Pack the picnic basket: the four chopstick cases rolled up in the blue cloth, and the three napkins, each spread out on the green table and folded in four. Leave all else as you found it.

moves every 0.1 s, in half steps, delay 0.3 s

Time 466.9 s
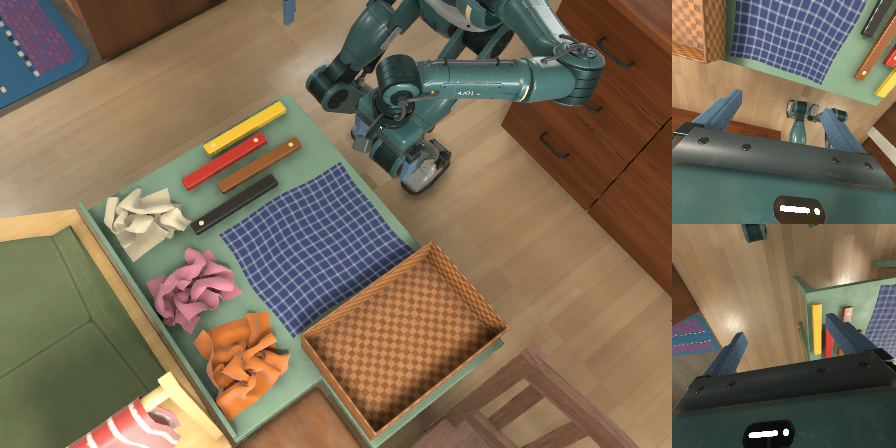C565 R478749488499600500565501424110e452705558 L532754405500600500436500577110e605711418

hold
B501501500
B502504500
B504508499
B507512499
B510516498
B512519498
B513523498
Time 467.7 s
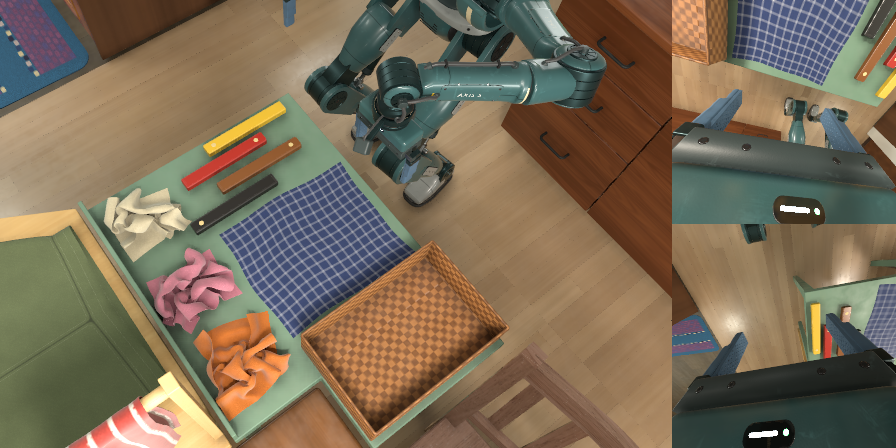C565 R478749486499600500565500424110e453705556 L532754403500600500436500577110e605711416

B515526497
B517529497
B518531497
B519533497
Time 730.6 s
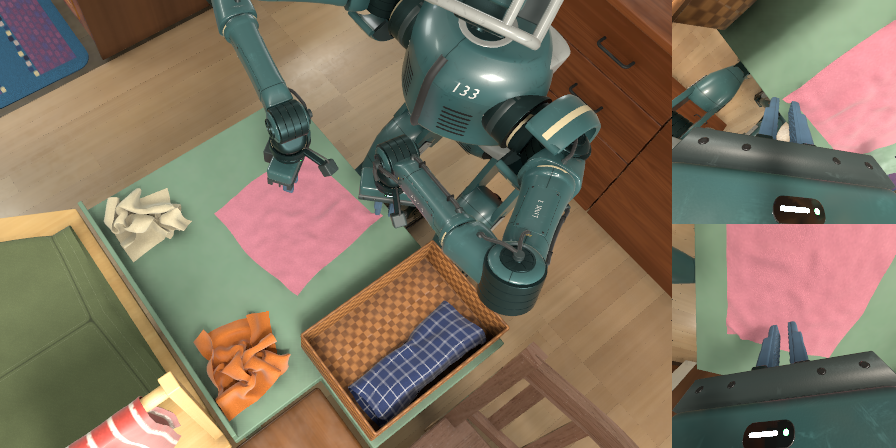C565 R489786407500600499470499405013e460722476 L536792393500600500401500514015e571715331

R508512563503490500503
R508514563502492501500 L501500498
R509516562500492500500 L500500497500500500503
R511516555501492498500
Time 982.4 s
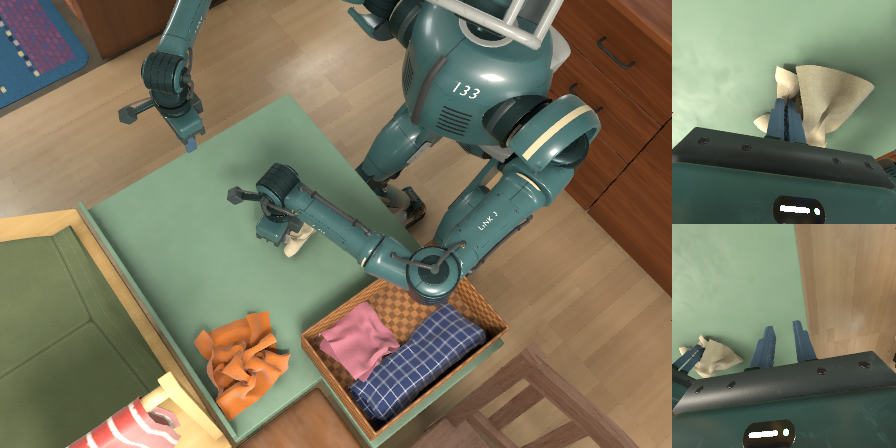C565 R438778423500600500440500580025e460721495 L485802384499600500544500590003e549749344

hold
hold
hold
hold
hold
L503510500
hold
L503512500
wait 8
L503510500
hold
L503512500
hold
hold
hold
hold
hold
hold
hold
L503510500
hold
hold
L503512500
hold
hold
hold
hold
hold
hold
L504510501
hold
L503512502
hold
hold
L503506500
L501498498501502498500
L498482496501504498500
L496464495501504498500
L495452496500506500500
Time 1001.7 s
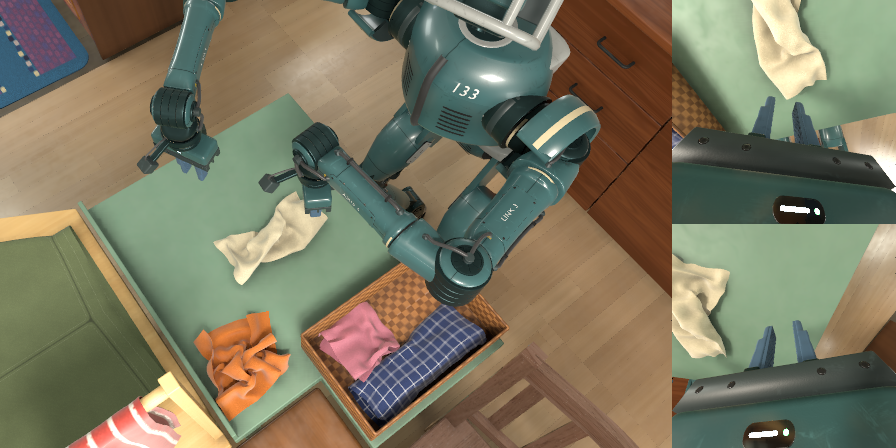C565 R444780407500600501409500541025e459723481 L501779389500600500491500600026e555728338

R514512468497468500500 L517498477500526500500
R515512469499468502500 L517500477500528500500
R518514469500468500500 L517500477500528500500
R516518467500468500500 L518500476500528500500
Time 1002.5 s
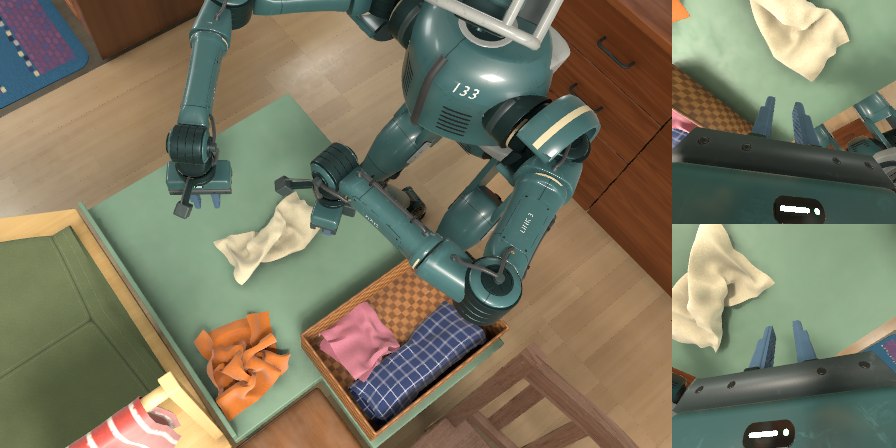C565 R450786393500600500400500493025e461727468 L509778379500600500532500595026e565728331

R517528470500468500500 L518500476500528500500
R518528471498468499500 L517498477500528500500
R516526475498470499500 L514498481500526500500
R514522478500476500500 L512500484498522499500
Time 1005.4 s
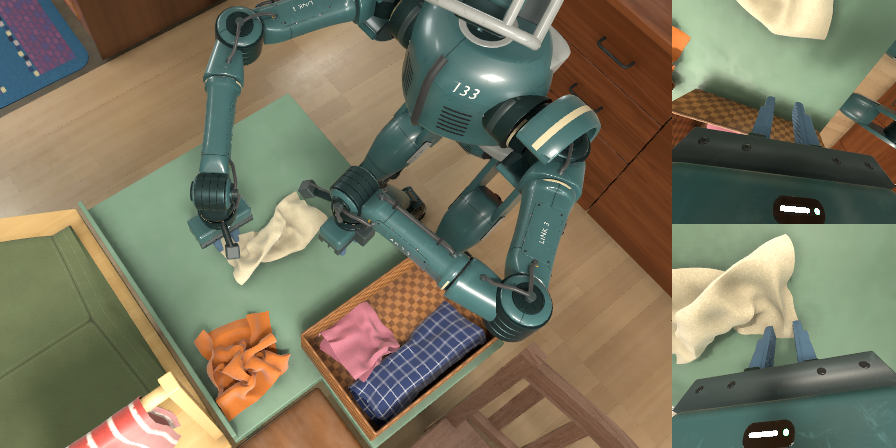C565 R458802380500600500418500443025e466736454 L516778370500600500568500573026e576731325

hold
R499508502502500501496
hold
hold
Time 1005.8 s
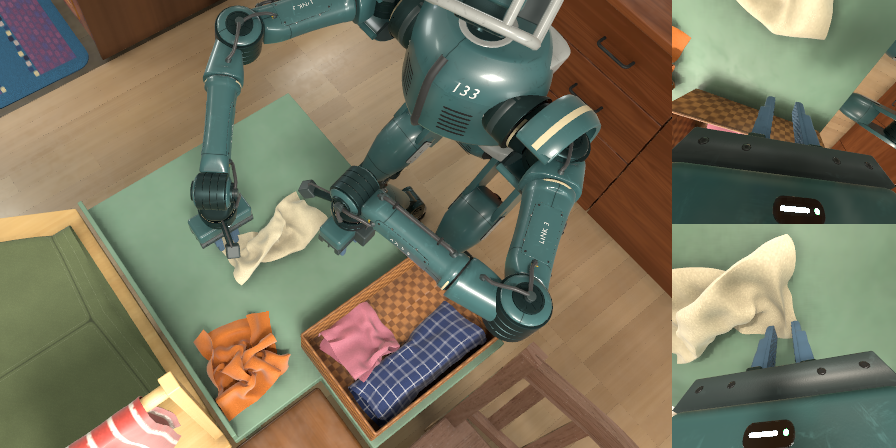C565 R458802381501600500418500442021e465736454 L516778370500600500568500573026e576731325

hold
R499506502500500500495
hold
R500508500
hold
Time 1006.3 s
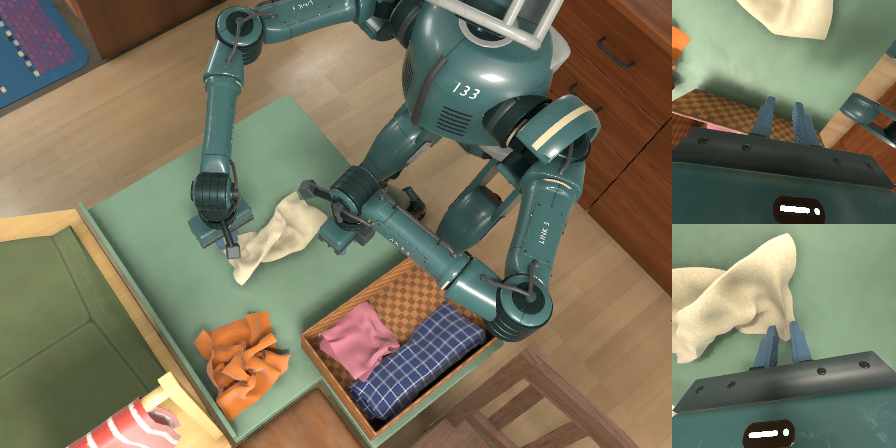C565 R458802381500600500418500442018e466736454 L516778370500600500568500573026e576731325

R499508502500500500497
R499508502500500500497
R499508502502502501497
hold
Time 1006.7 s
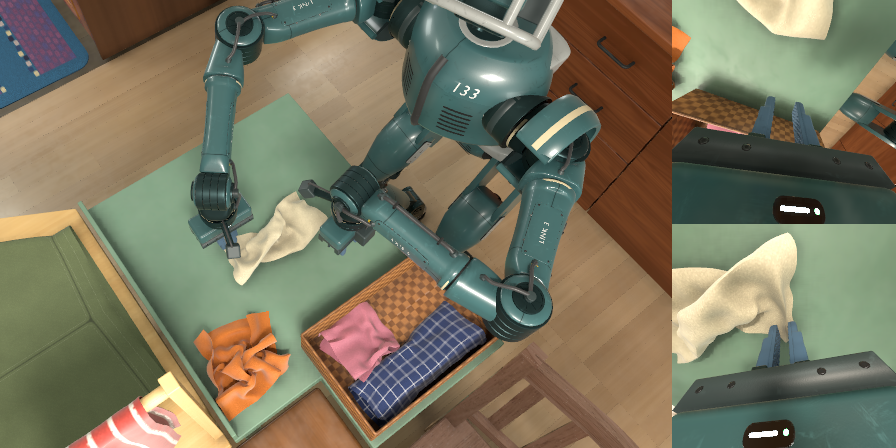C565 R458802381501600500418501442010e465736454 L516778370500600500568500573026e576731325

R499508502500500500505
hold
R500508500500500500497
R502508501502500501497
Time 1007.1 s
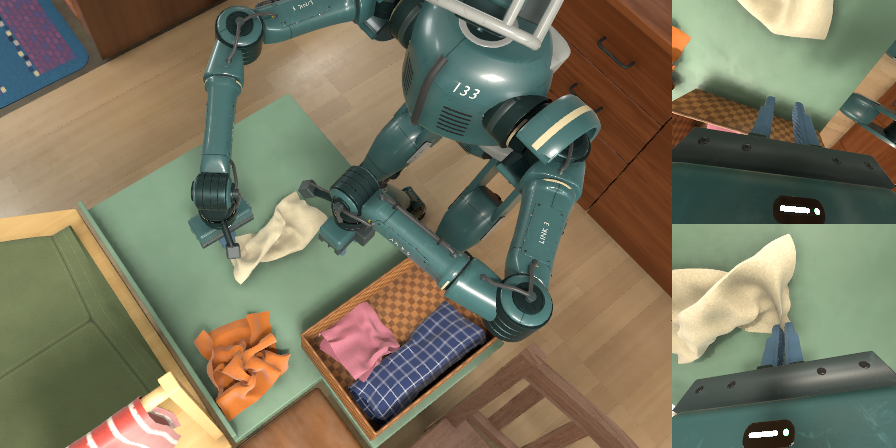C565 R458802381500600500418501443005e465736454 L516778370500600500568500573026e576731325

hold
R500508503500500500504
R500508503500500500495
hold
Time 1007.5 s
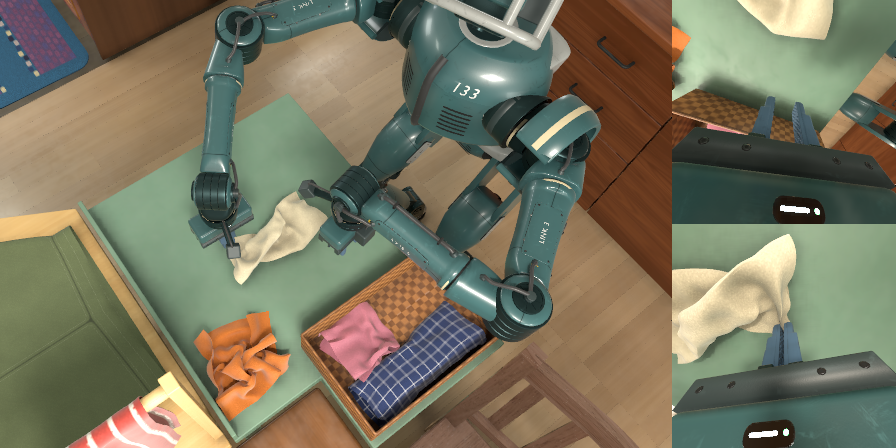C565 R458802381500600500418500443003e465736454 L516778370500600500568500573026e576731325

hold
hold
hold
hold
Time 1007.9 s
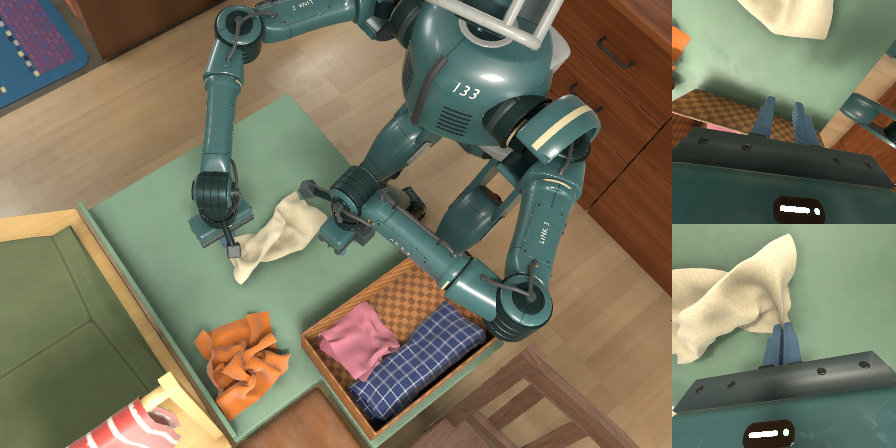C565 R459802381500600500418500443002e465736455 L516778370500600500568500573026e576731325

hold
R500508503
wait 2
R499504504
R498500506
R496492509
R493486510
R494484508
R496490505
R499496502
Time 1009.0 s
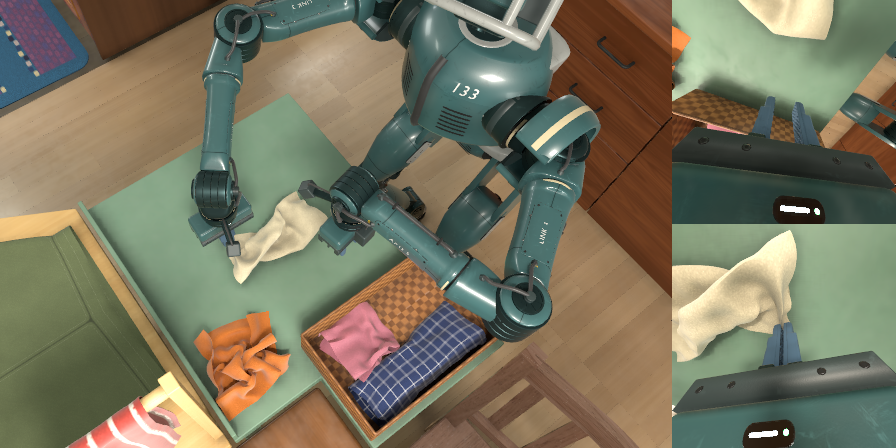C565 R458802382500600500418500443002e465735456 L516778369500600500568500573026e576731325

hold
hold
R496500505
R493500510500502500500
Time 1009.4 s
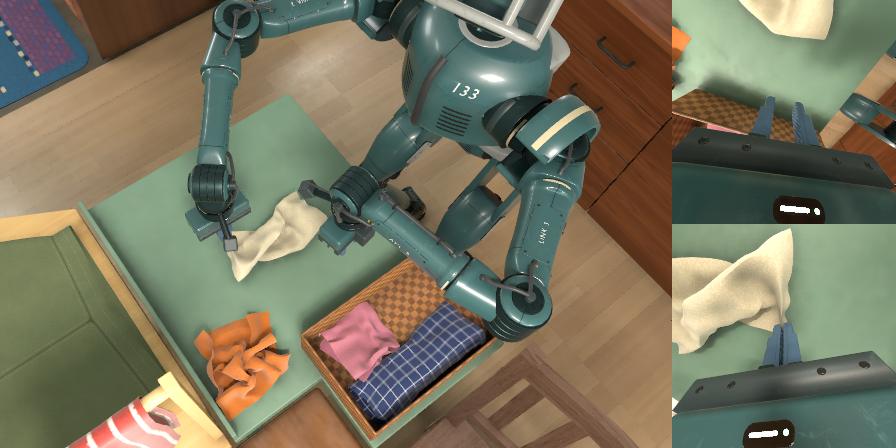C565 R457799383500600500418500443002e464734457 L516778369500600500568500573026e576731325

R485498517
R478498523500502500500
R472498529500504500500
R469498532500504500500
R467498535500504500500
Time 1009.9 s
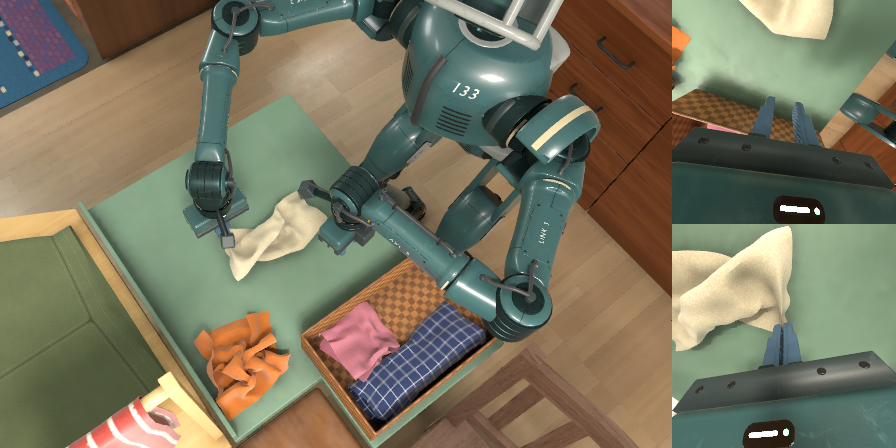C565 R456799385500600500418500443002e464734459 L516778369500600500568500573026e576731325

R467498535500504500500
R468498534502504501500
R468498534502504501500
R468498534500504500500
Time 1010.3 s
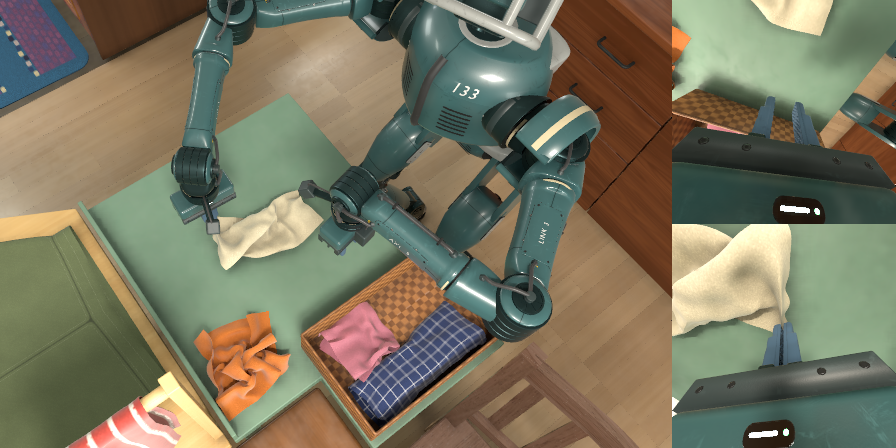C565 R449799392500600500416500446002e461734465 L516778369500600500568500573026e576731325

R467496535500504500500
R467496535500504500500
R467498535500504500500
R467498535500504500500
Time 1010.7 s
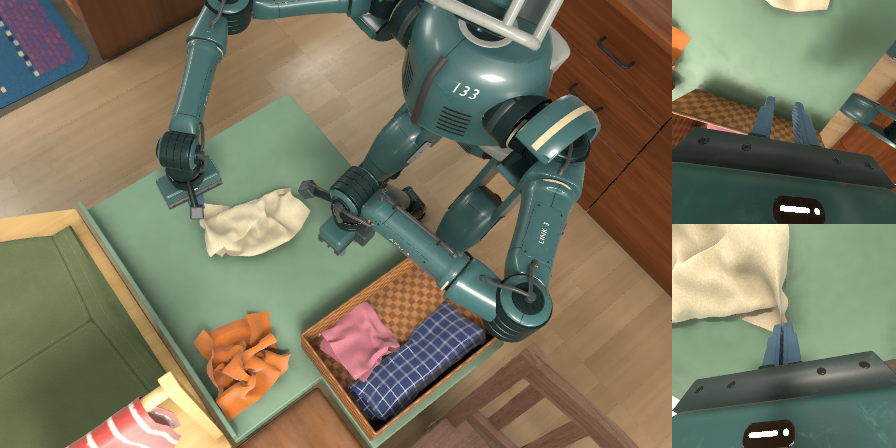C565 R442798399500600500414500448002e460734471 L516778369500600500568500573026e576731325

R468498534500506500500
R468496534
R468498534500504500500
R470498530500504500500
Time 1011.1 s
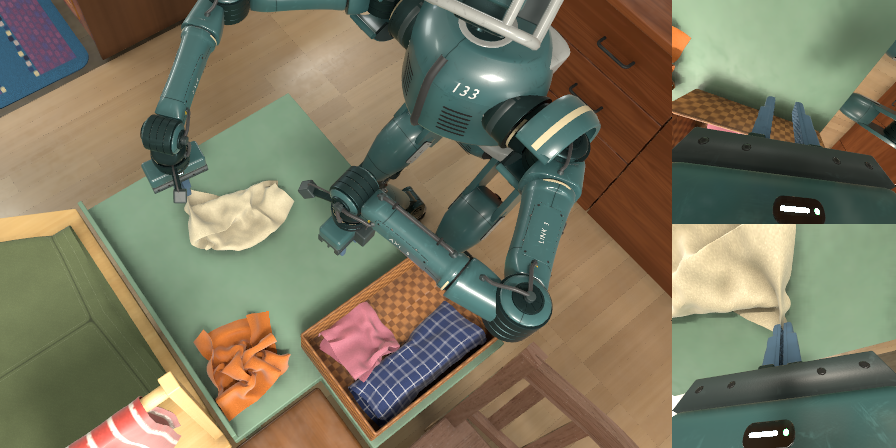C565 R434798407500600500413500451002e459734477 L516778369500600500568500573026e576731325

R474498528502504501500
R483498520
R490500510500502500500
R494500505
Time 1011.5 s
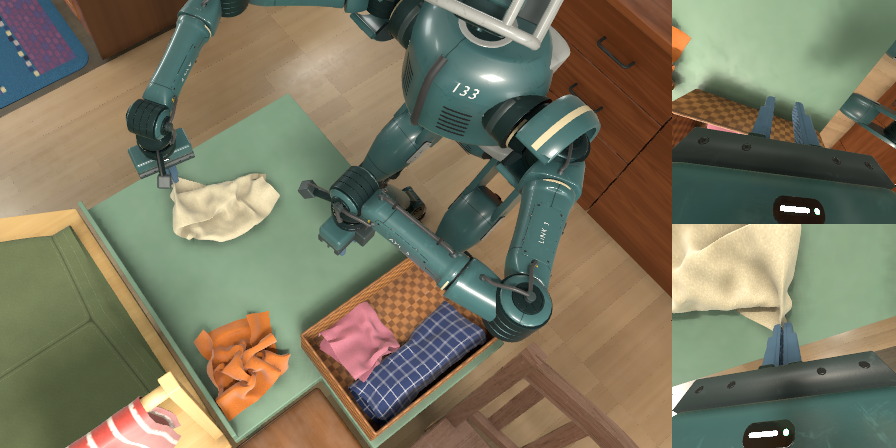C565 R428797413500600500411500454002e458734482 L516778369500600500568500573026e576731325

hold
hold
hold
R504492498 L498500499502500501500
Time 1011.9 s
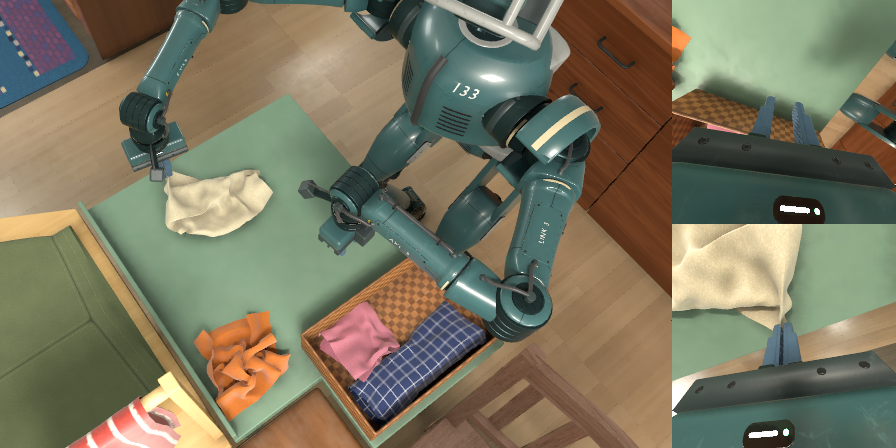C565 R425797416500600500411500455002e458734483 L516778369500600500568500573026e576731325

R510482497 L498500499503502502500
R518466493 L497500498508502506500
R523452489e501474498 L494500498511504508500
R529438487e502466497 L492498497515504511500
R532432486e504466498 L490498497513504512500
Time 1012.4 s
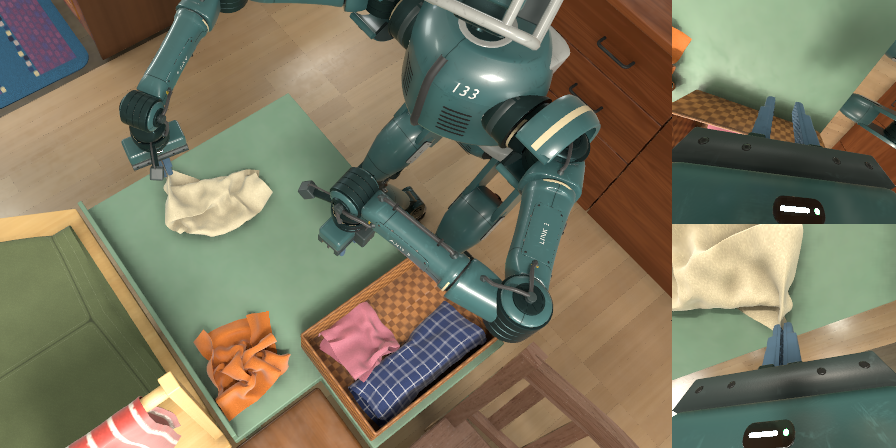C565 R426795416500600500411500455002e458733484 L516778369499600501568500573026e577731325

R533428485e505466496 L490500497515506513500
R532430486e506466495 L488500499515506513500
R534430488 L488500499516504512500
R534428488 L487500501516504512500
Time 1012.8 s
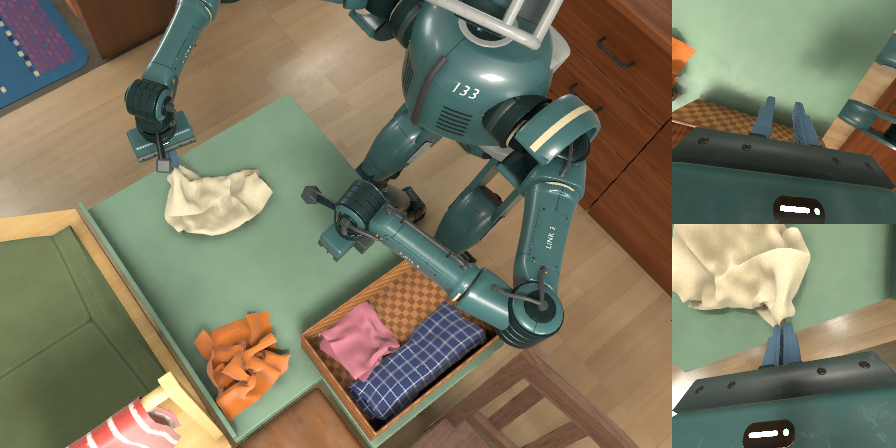C565 R431785414500600500411500455002e459726484 L515778369493599510570498571026e582734323

R534426488 L486500499515504513500
R533428489 L486500499515504513500
R533428489 L486500499515504513500e521510495
R533428489 L484500501513504512500
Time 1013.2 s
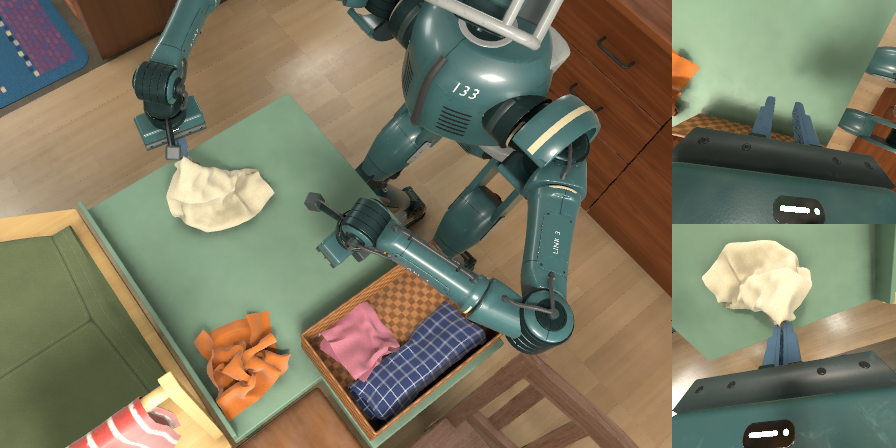C565 R439767411499600500411500455002e460719483 L512778369483596523574497568026e587737321

R532428491 L483500503513504512500
R532428491 L482500504515502513500
R532428491 L481500506515502513500
R532428491e523452485 L480500507515504513500
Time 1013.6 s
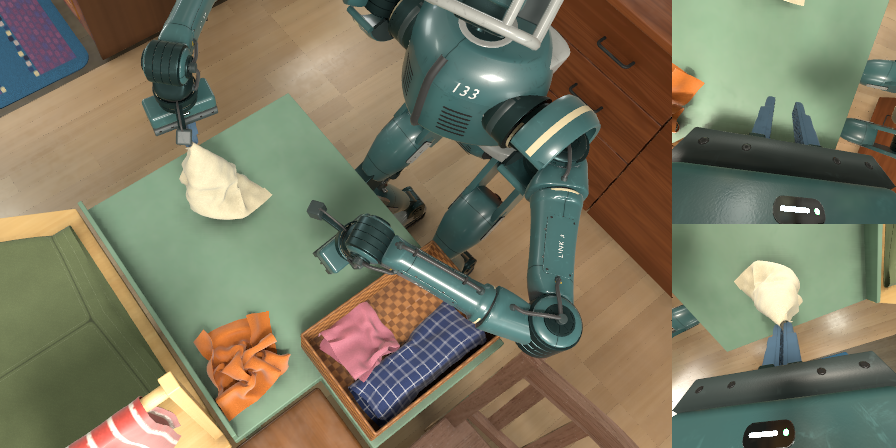C565 R446751409499600500411500455002e462712480 L509778369475591533576497565026e590740321

R532428491e532440486 L477500508513504512500
R533426492e538436488 L477500508513504512500
R529434494498500499500e535446489 L478500509512502514500
R524444495e528462488 L481500509510502510503
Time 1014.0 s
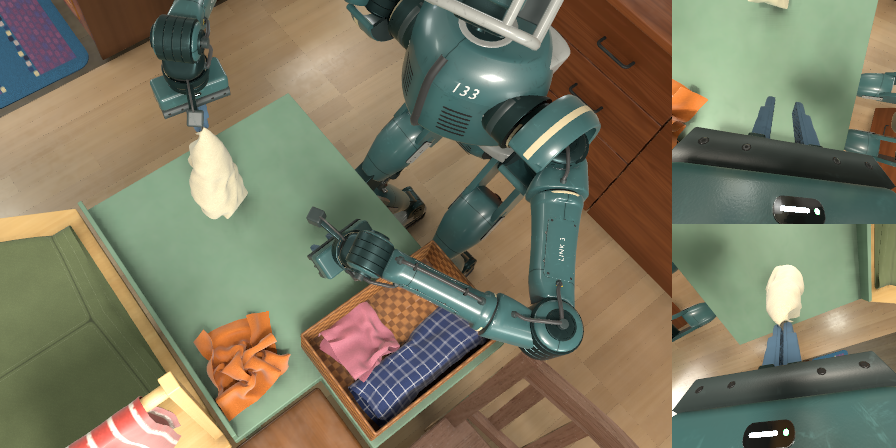C565 R453736407500600501411500455002e466704477 L504778370467584544578498562026e592744321

R515462496e520476490 L488500506508502506500
R510476497e515482493 L492500504504500505500
R506490499 L497500500502500504500
hold
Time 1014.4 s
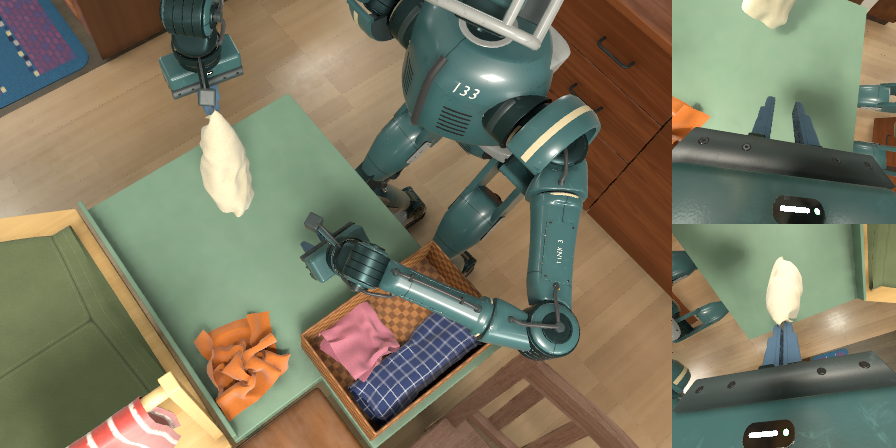C565 R460721406500600500411500455002e474693475 L500778371461576551580500561029e592748321

L498500499500500500500
hold
hold
hold
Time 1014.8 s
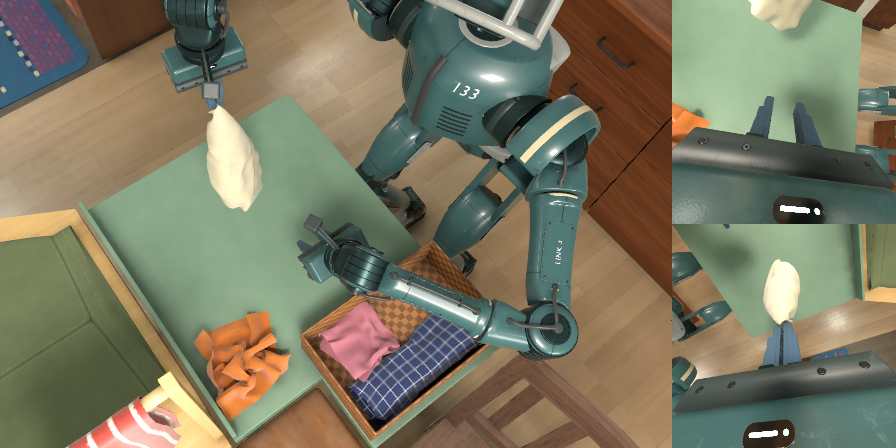C565 R461718406500600500411500455002e476690474 L499778372459574554580500560029e592749321

hold
hold
hold
R500498500
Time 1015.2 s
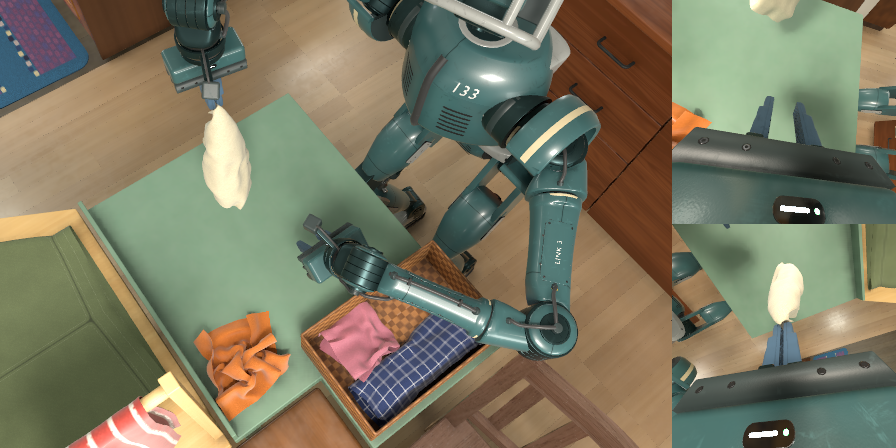C565 R461718406500600500411500455002e476690474 L499778372460574553580500560029e592749321

hold
hold
R498500496500496500500
R495500494500492500500
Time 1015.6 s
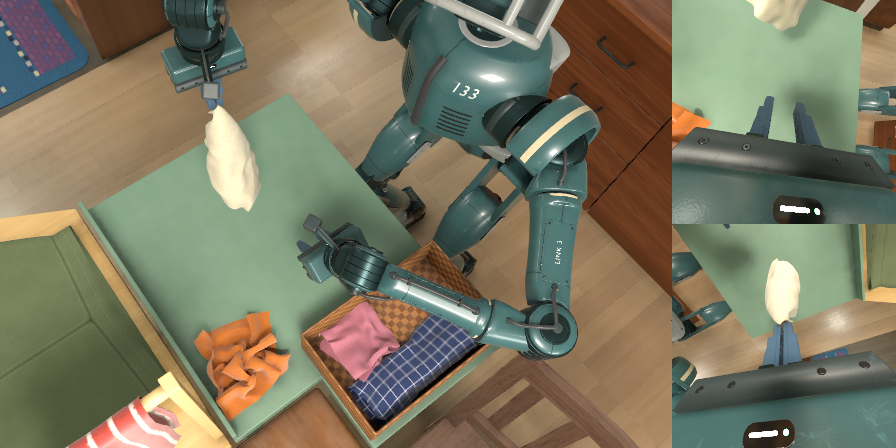C565 R461718406500600500411500455002e476690474 L499778372460574553580500560029e592749321

R489502487500486500500 L500500500498500499500
R486502482500478500500
R484502478500472500500 L500500500498500499500
R483502475500470500500 L503500500497500498500
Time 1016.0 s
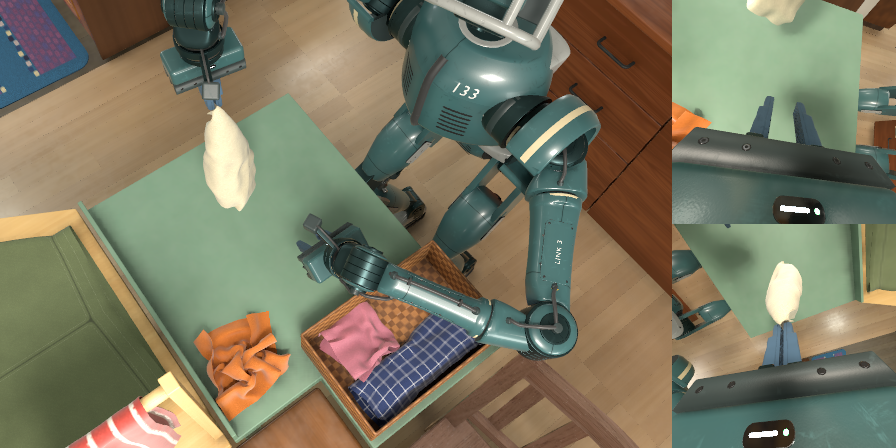C565 R460718405500600500412500452002e476690473 L499778372460574553580500560029e592749321

R483502475502470501500 L503500500497500498500
R485504477502468501500 L501500498497500498500
R487504478499468502500 L501500498496500495500
R485504479499468502500 L501500498496500495500
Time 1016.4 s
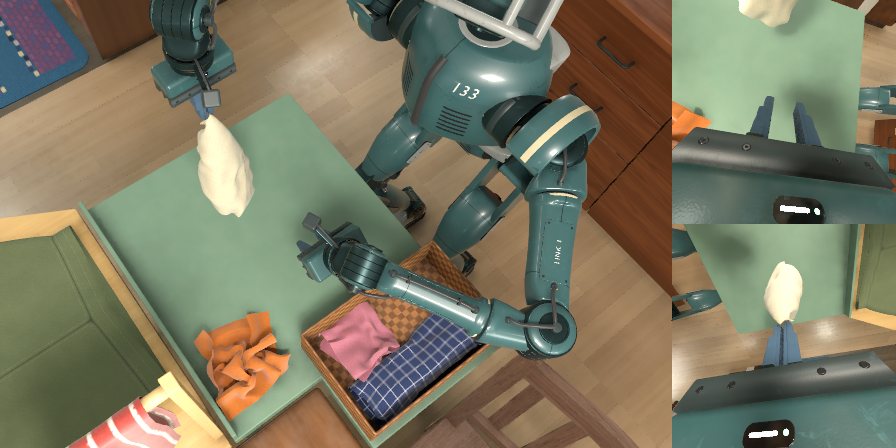C565 R457718400501600500423500436002e476692467 L499778372460576552580500560029e591748321

R487504481500468500500 L503500500495500496500
R490506480500468500500 L504502498494500495500
R491506481500468500500 L505500496494500495500
R491508481500468500500 L504500495494500495500
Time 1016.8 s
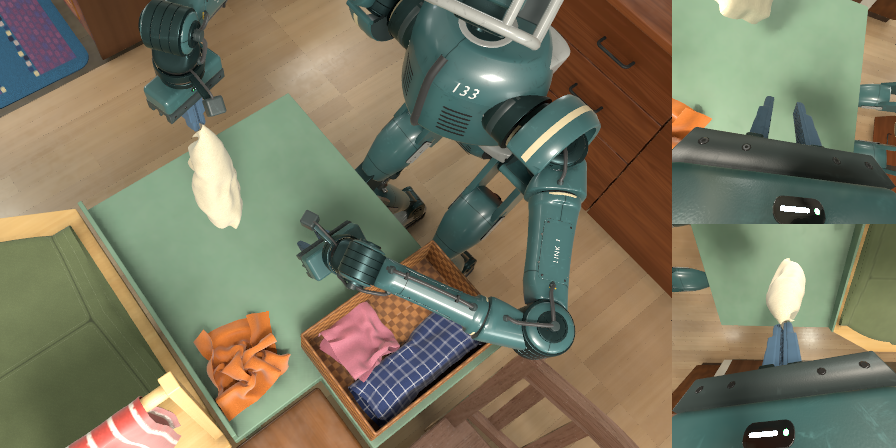C565 R454719395500600500441500420002e478694460 L499778372463578550580500560029e590747321

R493508482500468500500 L505500496492498494500
R493508485500466500500 L504500498490498493500
R495510486499466502500 L505500496490500493500
R497512488499468502500 L506500495490500493500
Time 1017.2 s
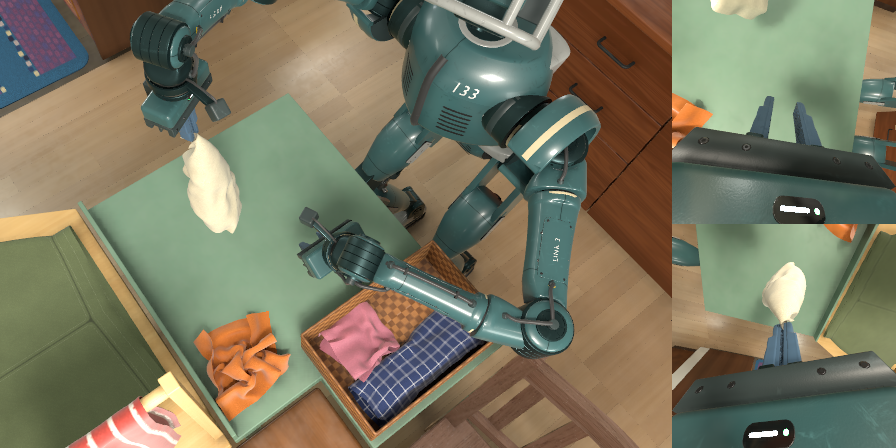C565 R452720391500600500462501408002e479696454 L500778371465582546580500560029e589745321

R498514489500468500500 L508500496490500490500
R497514490500468500500 L508500496488500489500
R499516492500468500500 L508500493485498489500
R500518493500468500500 L508500493485498489500
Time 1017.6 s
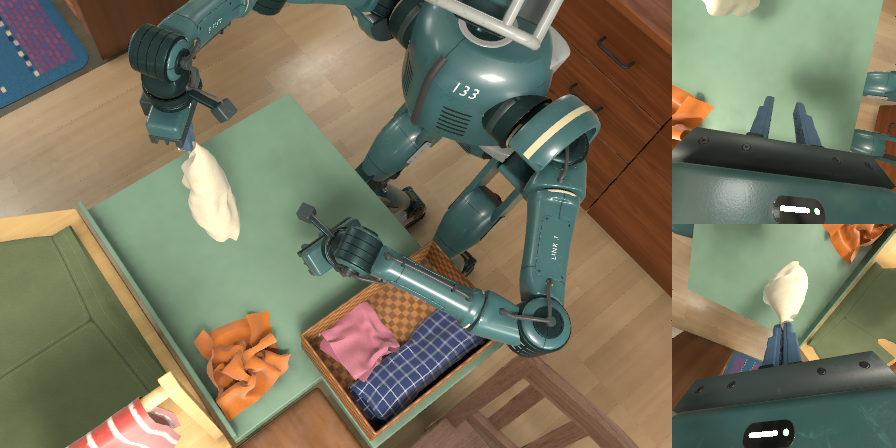C565 R451723388500600500486500401002e480698450 L501778370469586540579500561029e587743321

R502520494500468500500 L509500494485498489500
R501524496500468500500 L512500494483498485500
R504530501500470500500 L514500491480498483500
R508536506500472500500 L515500489477498483500e476468509
